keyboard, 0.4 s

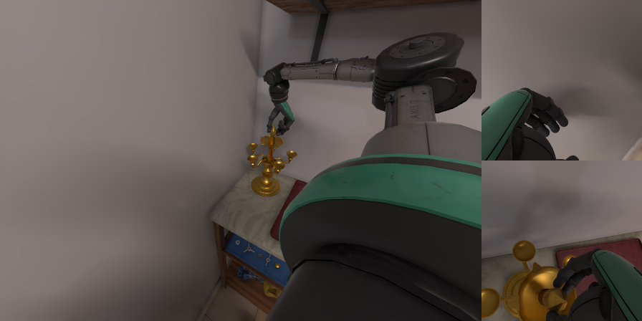R 143 284 628, -35 94 -1, 91 34 25, 28, tips 15 27 124, 24 70 125, 7 68 126, -10 40 66, -21 39 59. L -346 617 -73, -1 100 -5, 68 -3 -73, 39, tips 15 -20 124, 21 -74 125, 4 -74 126, -12 -75 122, -28 -76 109. Base. Head -46 34. Camera 604, 1 57 82, 100 -1 0

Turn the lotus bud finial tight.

R> d1 e2 x20 thumb 3 28 -13 index -2 -18 -5 middle -1 -17 -8 ring 0 0 -5 little 1 1 -3
